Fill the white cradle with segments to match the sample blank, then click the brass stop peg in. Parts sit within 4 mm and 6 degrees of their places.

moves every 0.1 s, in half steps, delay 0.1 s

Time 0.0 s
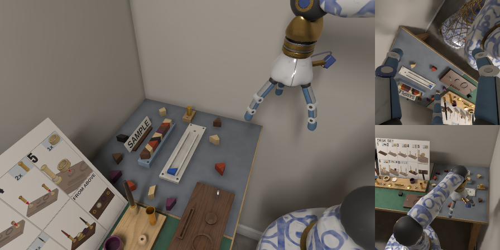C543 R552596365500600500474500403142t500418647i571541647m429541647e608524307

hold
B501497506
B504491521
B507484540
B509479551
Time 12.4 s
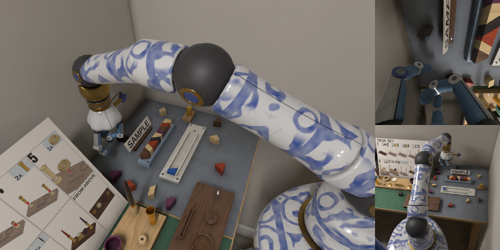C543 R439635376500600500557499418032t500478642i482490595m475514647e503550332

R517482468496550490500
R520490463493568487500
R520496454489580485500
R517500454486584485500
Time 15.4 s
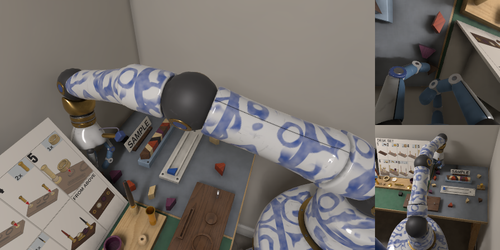C543 R431640355502596473438480424034t500474642i482490595m475514647e498561330

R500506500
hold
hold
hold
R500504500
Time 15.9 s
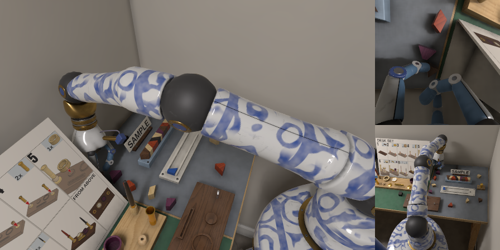C543 R431642355502596473438480424034t500474642i482490595m475514647e498562330

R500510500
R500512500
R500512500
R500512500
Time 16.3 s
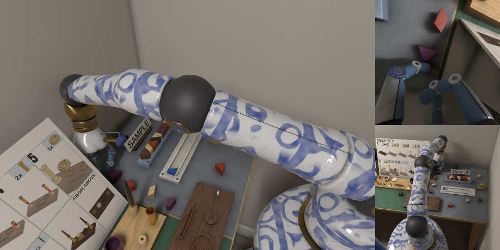C543 R431643355502596473438480424034t500474642i482490595m475514647e497563330

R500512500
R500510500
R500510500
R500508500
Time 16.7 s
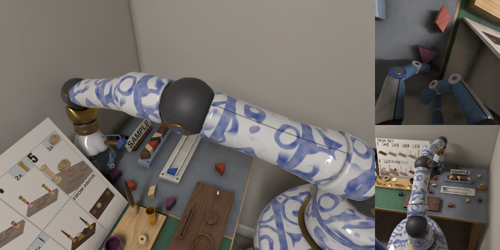C543 R431646355502596473438480424034t500474642i482490595m475514647e497564331

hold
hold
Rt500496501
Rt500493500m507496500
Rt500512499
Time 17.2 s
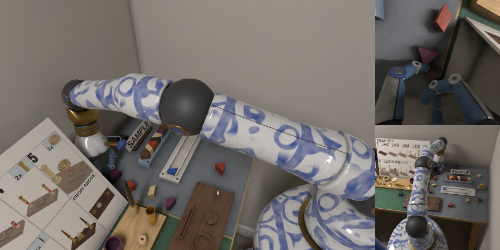C543 R431647355502596473438480424035t500473643i482490595m475514647e497564331

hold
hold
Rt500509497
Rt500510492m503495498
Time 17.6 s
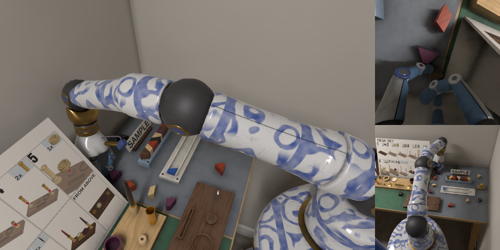C543 R431647355502596473438480424025t500482642i482490595m480513648e497564331

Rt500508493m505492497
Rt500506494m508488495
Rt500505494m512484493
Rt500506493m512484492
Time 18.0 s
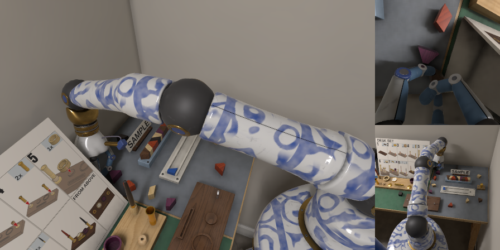C543 R431647355502596473438480424025t500486639i482490595m478514648e497564331

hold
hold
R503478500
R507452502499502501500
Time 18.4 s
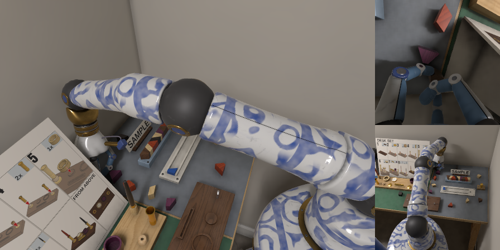C543 R431647355502596473438480424025t500484637i482490595m479512647e497564331

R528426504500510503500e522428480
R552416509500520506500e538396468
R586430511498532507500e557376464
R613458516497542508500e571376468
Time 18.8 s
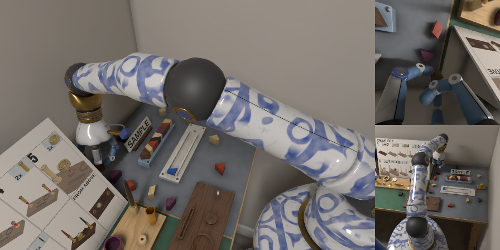C543 R438632356496596473431477431025t500484637i482490595m479512647e505544325

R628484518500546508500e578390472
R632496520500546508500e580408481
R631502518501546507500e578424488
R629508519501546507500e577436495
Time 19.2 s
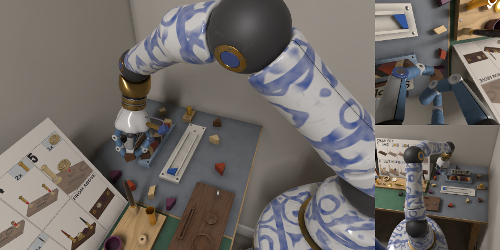C543 R464629360480595476415471457025t500484637i482490595m479512647e521523321

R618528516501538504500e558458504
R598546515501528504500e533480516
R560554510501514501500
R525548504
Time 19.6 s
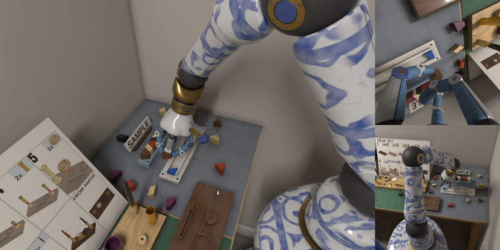C543 R486635363470594483408467479025t500484637i482490595m479512647e530518324

R507530502
R501512501
hold
hold
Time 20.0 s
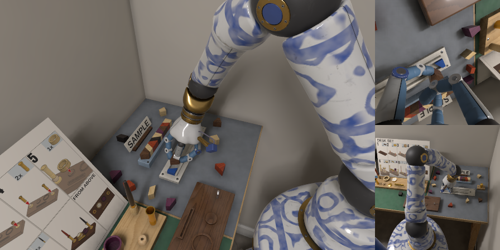C543 R488640364471594483408467479025t500484637i482490595m479512647e528520325

hold
R496502498503502500500
R493506495504502502500
R493508493506502503500
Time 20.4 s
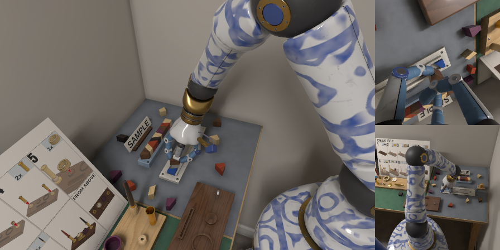C543 R487641363470594485408467479025t500484637i482490595m479512647e528520325

R496510496504504502500
R499508496503502500500
R497508497
R499510499
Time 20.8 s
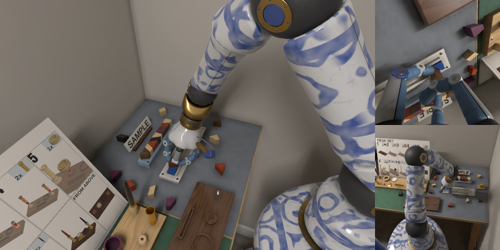C543 R486643362469594487408467479025t500484637i482490595m479512647e527520324

R500510500
R500508500
R499506499t500507502
Rt500512500
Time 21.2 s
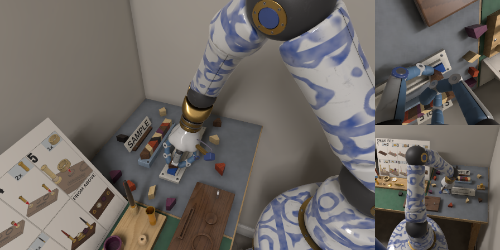C543 R486645362470594487408467479025t500483638i482490595m480512647e526521325

R500500500t500517497
Rt500520490
Rt500520488
Rt500515490
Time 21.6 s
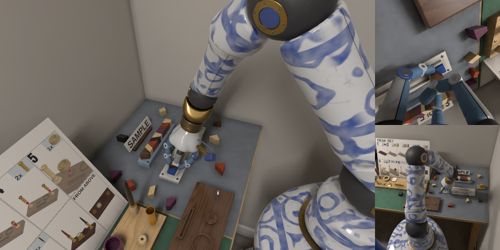C543 R487645362470594487408468479024t500486642i482490595m479514647e526521325

hold
hold
Rt500498501m508489496
Rt500476502m488506500
Rt500481499m484508499
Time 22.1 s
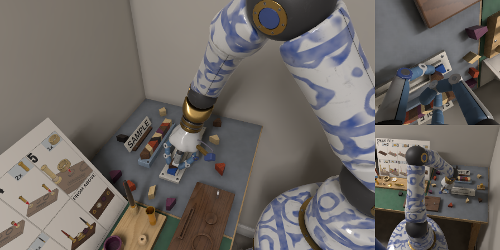C543 R486645362470594487408467479027t500482642i482490595m478512647e526521325

Rt500481498m485509498
Rt500482496m494504499
Rt500495497m503499500
R500500500t500506501m505497501
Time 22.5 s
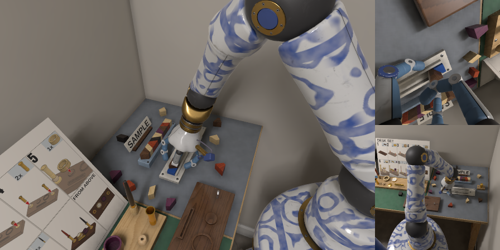C543 R486645362470594487408467479050t500461638i482490595m466520646e526521325

Rt500512503m505497501
Rt500510502
hold
Rt500502500
